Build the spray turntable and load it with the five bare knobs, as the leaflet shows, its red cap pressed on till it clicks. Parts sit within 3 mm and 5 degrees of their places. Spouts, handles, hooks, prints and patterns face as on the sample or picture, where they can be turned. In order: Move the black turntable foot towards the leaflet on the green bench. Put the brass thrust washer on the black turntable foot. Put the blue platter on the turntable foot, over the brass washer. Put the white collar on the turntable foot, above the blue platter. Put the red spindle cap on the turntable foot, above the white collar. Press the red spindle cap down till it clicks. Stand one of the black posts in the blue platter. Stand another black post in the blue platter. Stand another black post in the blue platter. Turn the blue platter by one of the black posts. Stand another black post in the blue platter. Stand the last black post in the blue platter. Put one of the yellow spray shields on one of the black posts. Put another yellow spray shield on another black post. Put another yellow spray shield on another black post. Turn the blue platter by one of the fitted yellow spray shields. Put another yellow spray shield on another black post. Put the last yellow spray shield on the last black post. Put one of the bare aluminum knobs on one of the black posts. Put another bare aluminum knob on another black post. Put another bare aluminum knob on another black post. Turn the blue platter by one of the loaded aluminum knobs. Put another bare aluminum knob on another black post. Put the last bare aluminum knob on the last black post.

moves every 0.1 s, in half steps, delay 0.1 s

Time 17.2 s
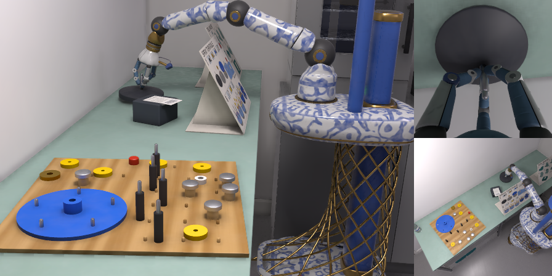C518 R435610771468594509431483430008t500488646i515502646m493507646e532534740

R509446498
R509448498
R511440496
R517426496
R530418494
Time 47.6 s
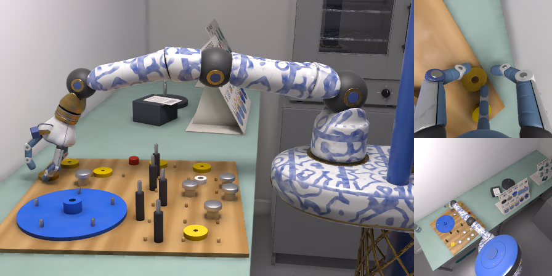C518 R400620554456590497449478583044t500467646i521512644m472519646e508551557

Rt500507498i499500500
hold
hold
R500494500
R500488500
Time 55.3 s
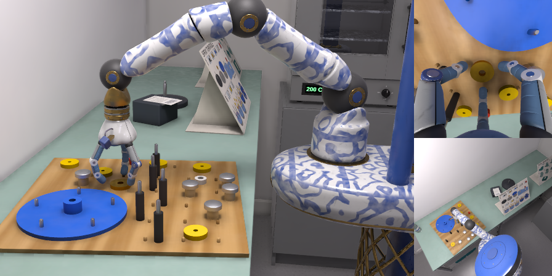C518 R451620542500600500421500561062t500461647i533519647m466520647e523521544

R502520500t500503499i496497499m504498499
R500512500t500498501i503502501m498501501
Rt500494502i508505502m493504503
Rt500494502i509505502m492504503
Rt500493502i509505502m492505503
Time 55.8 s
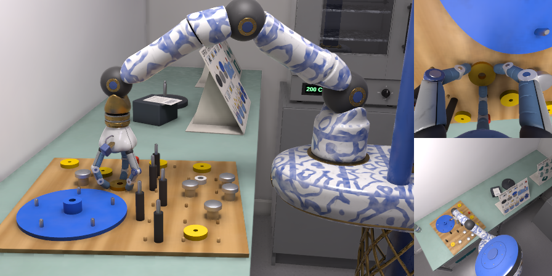C518 R451622542500600500421500561050t500466645i528516645m472516645e523522544

Ri508505502m491505503
Rt500493502i507504502m491506503
Ri507503502m490506503
Ri506503502
Rt500501501i501500501m498502502
R502508500t500505500i496498500m503499501
R502504500t500506500i495497500
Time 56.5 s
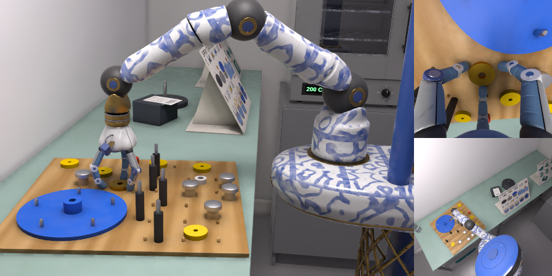C518 R451622542500600500421500561059t500462647i534520647m469518646e523522544

R500504500t500507499m504497500
Rt500507500i495497500m504497500
Rt500506500i495497500m505497500
Rt500506500i495497500
Rt500502499i499499499m501499499
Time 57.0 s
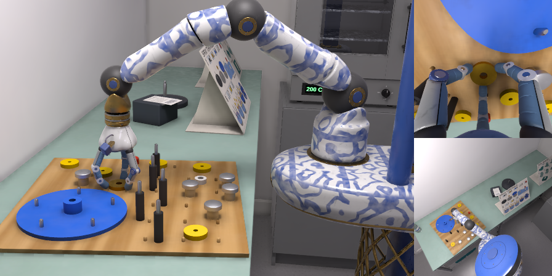C518 R451622542500600500421500561047t500470647i528517647m471517647e523521544

Rt500505498i495497498m505497498
R500504500t500508497i490494497m510494497
R500498500t500509497i489493496m511493497
R500492500
R500486500i491494497
R500478500
R500460500
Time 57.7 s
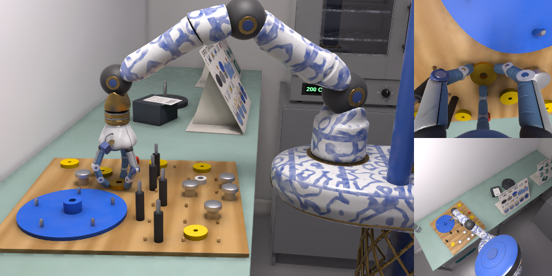C518 R451621542500600500421500561044t500472647i526516647m473516646e523521545

R500438502
R499422514
R497416532
R493432562
R490452586
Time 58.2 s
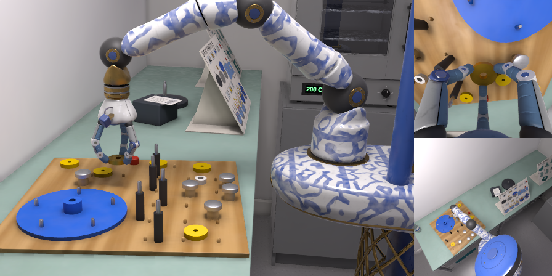C518 R451603546500600500421500561045t500472647i527516647m473516646e528514547

R488464596
R487468597
R489468598
R489468598
R489468598
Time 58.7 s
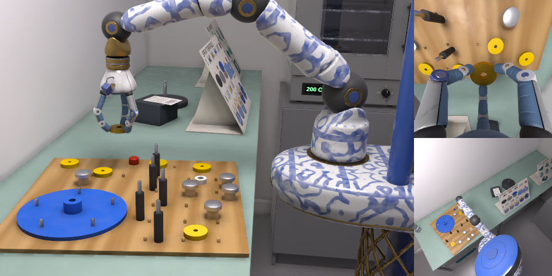C518 R447593571500600499421501561045t500472647i527516647m473516646e526513560

R488468596
R488468594
R489470590
R493476572
R495484550
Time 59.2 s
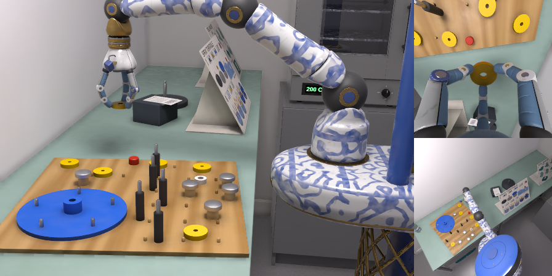C518 R444584597500600499421501561045t500472647i527516647m473516646e521519574

R496490526
hold
hold
hold
hold
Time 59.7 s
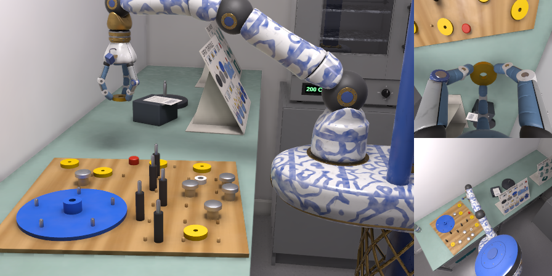C518 R443582604500600499421501561045t500472647i527516647m473516646e520522579

hold
B500498500
B500493500
B500487500
B500481500
B500476500
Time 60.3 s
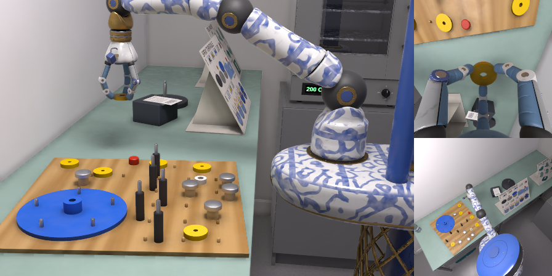C518 R443582609500600500421501561045t500472647i527516647m473516646e520522584

B500471500
B500466500
B500462500
B500458500
B500454500
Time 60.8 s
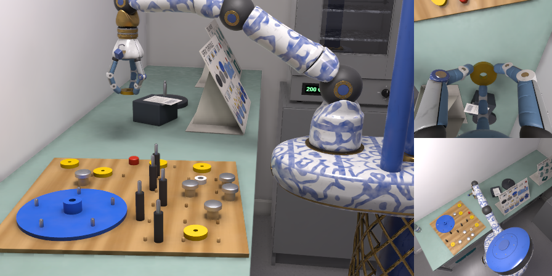C518 R446582628500600500421501561045t500472647i527516647m473516646e523522603

B500451500
Ri492493497m509493497 B500448499
B500445499
B500442500
B500440500
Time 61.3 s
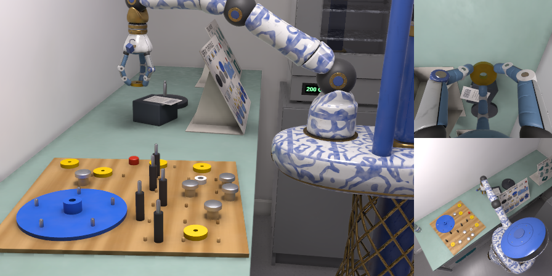C518 R450582658500600499421501561045t500472647i527515647m473516646e527522633

B500439500
B500439500
B500439500
B500439500
B500439499
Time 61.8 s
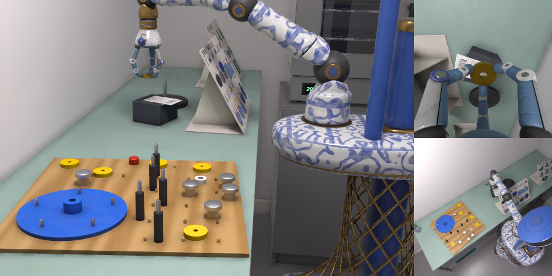C518 R454582692500600499421501561045t500472647i527515647m473516646e531522667

B500440499
B500442500
B500444500
B500447500
B500449500
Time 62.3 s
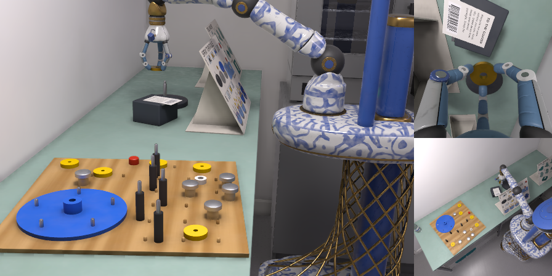C518 R458582721500600499421501561045t500472647i527515647m473516646e534522693

B500453500
B500456500
B500461500
B500465500
B500470499
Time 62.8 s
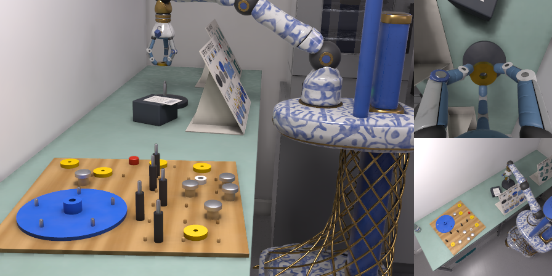C518 R461582747500600499421501561045t500472647i527515647m473516646e538522722

B500474500
B500479500
B500485500
B500491500
B500496500
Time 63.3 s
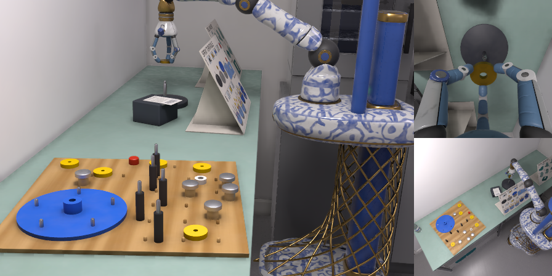C518 R462582757500600499421501561045t500472647i527515647m473516646e539522731

hold
hold
R498520500
R496542499
R496556499
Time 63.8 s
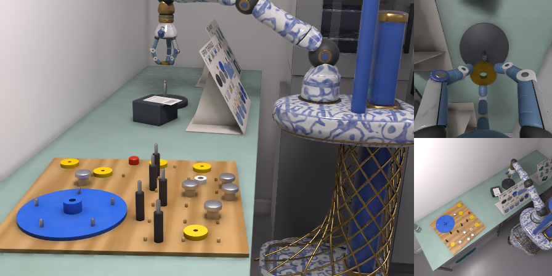C518 R462585757500600499421501561045t500472647i527515647m473516646e539522732

R498560500502498502500
R500548500
R500530500500500500500
R500516500i491494497m509492496
R500508500
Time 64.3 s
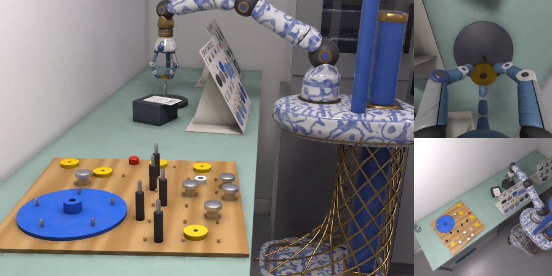C518 R462598757500600500420500561045t500472647i527515647m473516646e538524731

hold
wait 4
R500500500
R498502500
R498508500
R500512500
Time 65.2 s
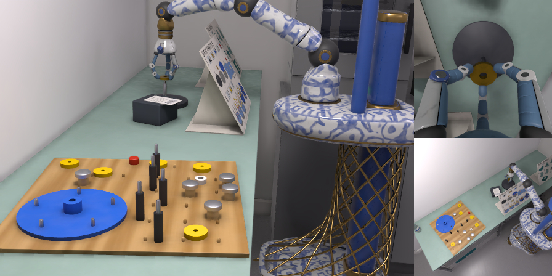C518 R461599757500600500420500561044t500471647i527516647m472515646e537525731

R500514498
R500516498
R500520500
R500520500
R502512500
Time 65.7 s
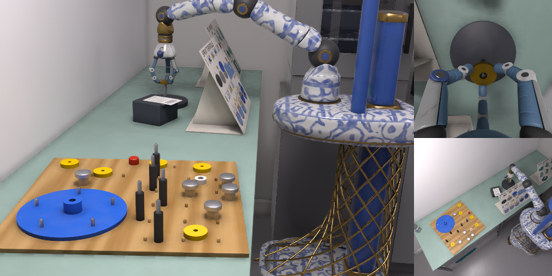C518 R461603757500600500420500561044t500471647i527516647m472515646e537526731

hold
hold
hold
R500500500
hold
hold
